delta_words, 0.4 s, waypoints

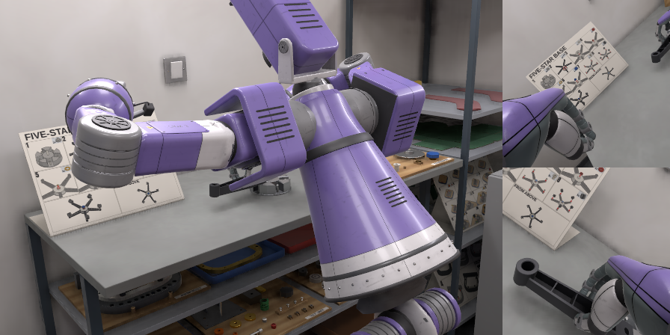R -52 516 1582, -6 100 -4, -69 -1 73, 24, tips 15 28 124, 24 67 125, 6 68 125, -10 43 56. L -323 360 1171, 0 100 0, 41 0 -91, 0, tips 14 -42 123, 21 -50 125, 4 -50 125, -13 -51 122. Base. Camera 582, -1 29 96, 100 4 0

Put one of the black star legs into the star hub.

R down 11 close 15t503529489i497485495m500485494r500500500 L right 0t501498500i500502499m500501499r500500500 B500500500
